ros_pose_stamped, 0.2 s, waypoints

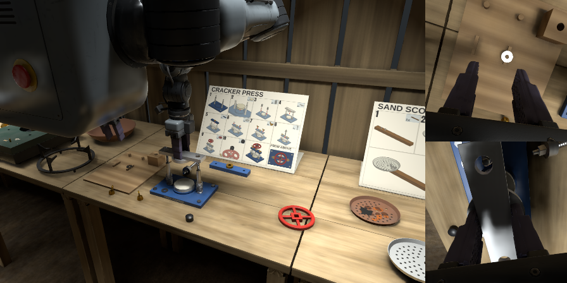R 384 -8 151, 0 0 -100, 100 -2 0, 36. L 402 287 153, 29 3 -96, 11 -99 1, 42. Base. Camera -368 -486 595, 82 40 -42, 43 -90 -2
right_pose: {position: {x: 0.3836, y: -0.0083, z: 0.1510}, orientation: {x: -0.715, y: -0.699, z: -0.001, w: 0.001}}
right_gripper: {position: 0.0355}
left_pose: {position: {x: 0.4016, y: 0.2869, z: 0.1531}, orientation: {x: -0.987, y: -0.055, z: -0.149, w: 0.005}}
left_gripper: {position: 0.0415}
base: {forward: 0.0000, left: 0.0000, turn_left: 0.000}

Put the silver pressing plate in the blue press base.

right_pose: {position: {x: 0.3836, y: -0.0083, z: 0.1470}, orientation: {x: -0.716, y: -0.698, z: -0.002, w: 0.000}}
right_gripper: {position: 0.0256}
left_pose: {position: {x: 0.4011, y: 0.2868, z: 0.1532}, orientation: {x: -0.987, y: -0.055, z: -0.149, w: 0.005}}
base: {forward: 0.0001, left: -0.0001, turn_left: 0.001}
